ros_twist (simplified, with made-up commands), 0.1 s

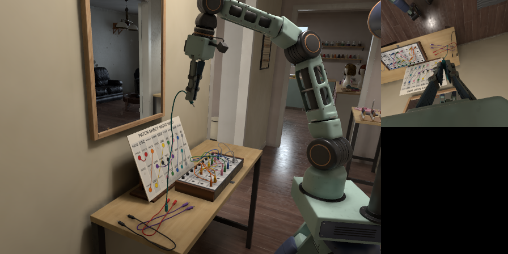R 500 6 1311, 16 -6 -99, 38 93 1, 11. Base. Camera 430 883 1450, 8 -96 -28, -100 -9 3

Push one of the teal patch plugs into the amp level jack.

twist: {linear: {x: -0.077, y: -0.091, z: 0.162}, angular: {x: -0.07, y: -0.09, z: -0.12}}
gripper: {position: 0.005}
cmd_vel: {linear: {x: 0.000, y: 0.000}, angular: {z: 0.00}}
